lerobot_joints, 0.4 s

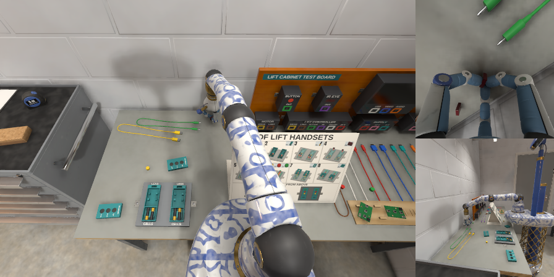R joints -10 82 3 30 -3 68 -3, 699 128 7, 0 1 -100, 97 26 0, 7, tips 0 -14 132, 8 5 131, -10 6 132. Torso joints 580. Base. Camera 13 151 793, 58 0 -82, 0 -100 0
{"j1.pos": -10.3, "j2.pos": 82.4, "j3.pos": 3.0, "j4.pos": 29.9, "j5.pos": -2.5, "j6.pos": 67.6, "j7.pos": -3.4, "grip.pos": 5, "thumb_x.pos": 0.0, "thumb_y.pos": -13.7, "thumb_z.pos": 132.0, "index_x.pos": 8.1, "index_y.pos": 5.3, "index_z.pos": 131.3, "middle_x.pos": -9.6, "middle_y.pos": 6.3, "middle_z.pos": 132.2, "t1.pos": 579.6, "forward.pos": 0.0, "left.pos": 0.0, "turn_left.pos": 0.0}

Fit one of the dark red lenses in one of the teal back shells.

{"j1.pos": -10.6, "j2.pos": 77.5, "j3.pos": 3.0, "j4.pos": 36.3, "j5.pos": -2.5, "j6.pos": 66.1, "j7.pos": -2.9, "grip.pos": 0, "thumb_x.pos": 0.0, "thumb_y.pos": -8.7, "thumb_z.pos": 129.1, "index_x.pos": 4.9, "index_y.pos": 2.5, "index_z.pos": 129.1, "middle_x.pos": -4.6, "middle_y.pos": 1.3, "middle_z.pos": 128.2, "t1.pos": 579.7, "forward.pos": -0.1, "left.pos": -0.1, "turn_left.pos": 0.0}
